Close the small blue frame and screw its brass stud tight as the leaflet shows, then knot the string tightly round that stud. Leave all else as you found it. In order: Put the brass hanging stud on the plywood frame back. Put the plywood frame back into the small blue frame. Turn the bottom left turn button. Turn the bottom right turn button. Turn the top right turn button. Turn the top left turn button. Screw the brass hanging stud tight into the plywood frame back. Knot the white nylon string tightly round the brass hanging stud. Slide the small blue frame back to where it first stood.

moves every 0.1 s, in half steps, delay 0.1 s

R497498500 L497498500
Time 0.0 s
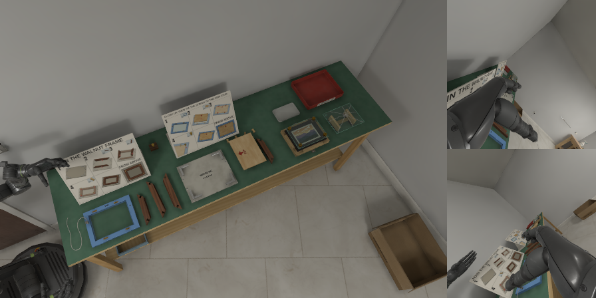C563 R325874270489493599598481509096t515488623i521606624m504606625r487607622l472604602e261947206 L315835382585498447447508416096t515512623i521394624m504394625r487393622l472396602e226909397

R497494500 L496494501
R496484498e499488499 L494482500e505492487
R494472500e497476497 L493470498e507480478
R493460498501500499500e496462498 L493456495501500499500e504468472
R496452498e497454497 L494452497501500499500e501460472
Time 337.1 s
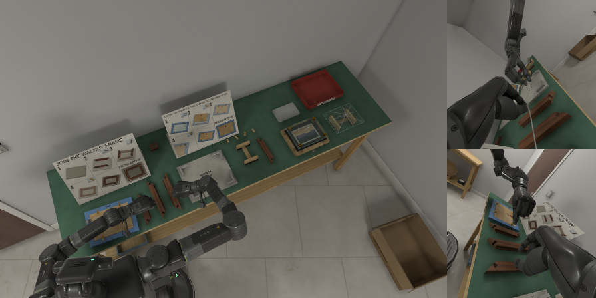C563 R447899379466594499406466498006t515532624i516562625m506544574r490540566l478539560e518826324 L417898367536584541419550469000t515459625i517450625m506455563r490457556l478458551e316876296

L494528505498500504500
L493536510497500506500
L490544512498500507500
L488546514498500507500
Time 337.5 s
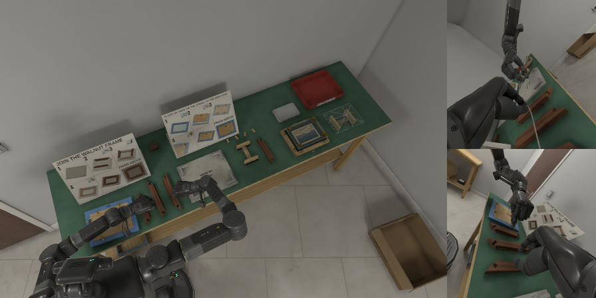C563 R447899379466594500406466498006t515532624i516562625m506544574r490540566l478539560e518826324 L416904369533585540418547468000t515459625i517450625m506455563r490457556l478458551e316876297

R493498501501498499500 L485546516498500507500
R486500502501494499500 L482538522498498507500
R474502507503490497500 L476526530500498508500
R466504510504486496500 L470514536500498508500
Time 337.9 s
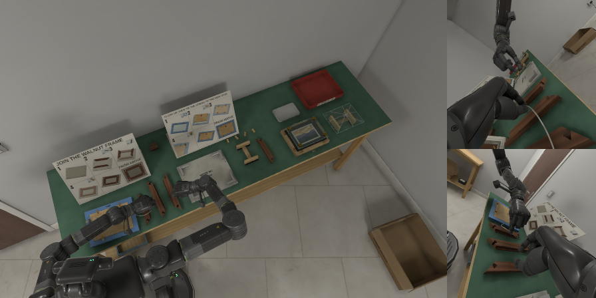C563 R446900379467594499406467496006t515532624i516562625m506544574r490540566l478539560e517826325 L413912372529587539416543467000t515459625i517450625m506455563r490457556l478458551e317875298

R458506511506484495500 L466508542500498508500
R457506512507484493500 L464504544501498507500
R458506511506484492500e473502544 L461502544501498507500
R458506511506482492500e470500544 L459502541502498509500
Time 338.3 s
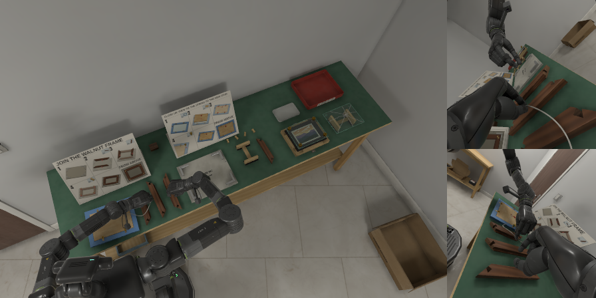C563 R439901382470595499406470486006t515532624i516562625m506544574r490540566l478539560e514828332 L407915380524589540414538466000t515459625i517450625m506455563r490457556l478458551e317870302

R457506512507482493500e467498544 L455502533502498509500
R458508511507482493500 L451504521502500509500
R457504509506484495500 L443500512502498509500
R454506507506484495500 L438502503502498509500
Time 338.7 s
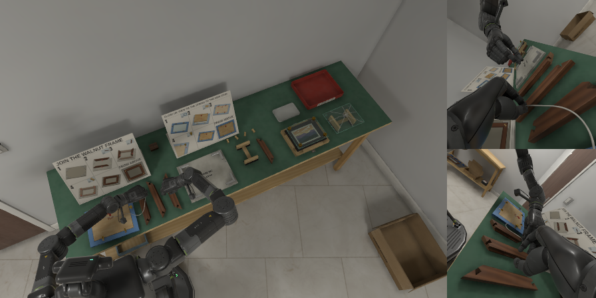C563 R431903385475597500407476474006t515532624i516562625m506544574r490540566l478539560e507828340 L399916387519589541412534466000t515459625i517450625m506455563r490457556l478458551e316866304

R453508502506484495500 L435502497501498507500e462486491
R451508496506484497500 L434504493501498507500
R448508491506484500500 L435504494501498507500
R445508485504486502500 L438502495503498506500
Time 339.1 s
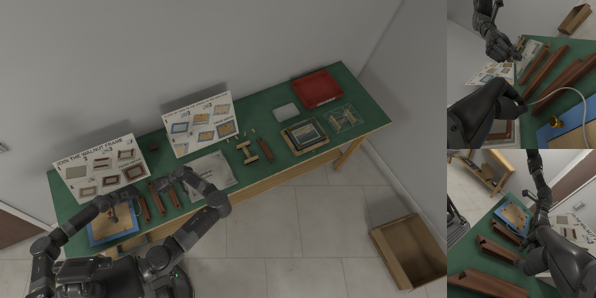C563 R421905386478597501410480461006t515532624i516562625m506544574r490540566l478539560e499829348 L384917387513590542411529465000t515459625i517450625m506455563r490457556l478458551e307864301

R446508482504486502500e466500528 L441498495503498506500
R444508483504486502500 L444494495504496504500
R443506485504486502500 L449488498503492503500
R444508483504486502500 L455486501503490500500
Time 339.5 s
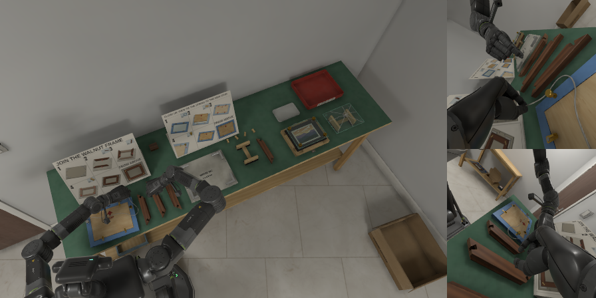C563 R412907383477597501414480453006t515532624i516562625m506544574r490540566l478539560e494830353 L374917387509589544411527464000t515459625i517450625m506455563r490457556l478458551e302863298

R444508483504486502500 L459484502503488497500
R444510483504486502500 L457482501503488497500
R444510483504486502500 L459482500504488499500
R444508483504486502500 L457482501506488497500
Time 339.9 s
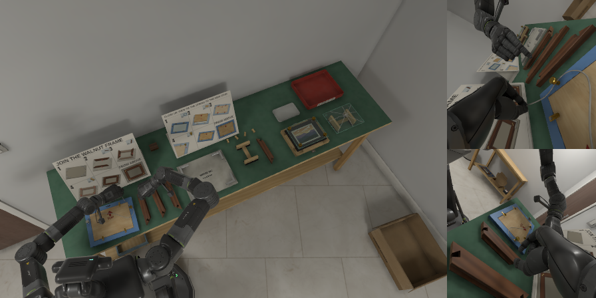C563 R401909381476597501419480445006t515532624i516562625m506544574r490540566l478539560e486832358 L366914388507589546414528458000t515459625i517450625m506455563r490457556l478458551e297862295

R444508483504486502500e451508523 L460482501506488497500
R444508483504486502500e454502521 L459482500503488497500
R444508483506488500500 L460482498503488497500
R444510483506488500500 L459482500504488499500
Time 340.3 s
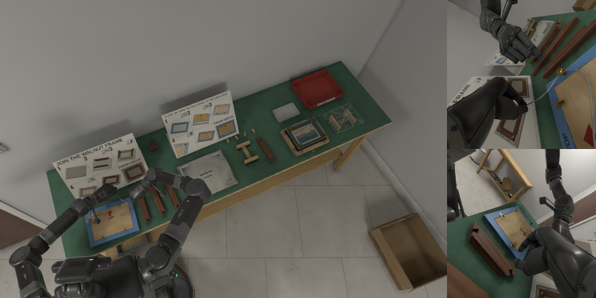C563 R390912378475597501425481437006t515532624i516562625m506544574r490540566l478539560e477833362 L358911389504587549418531452000t515459625i517450625m506455563r490457556l478458551e293862291

R447508484504486502500 L460480501504488499500
R451508485504486502500 L465482500504488499500
R461504487504490502500 L473488500503490497500
R472504490501494501500 L483492499
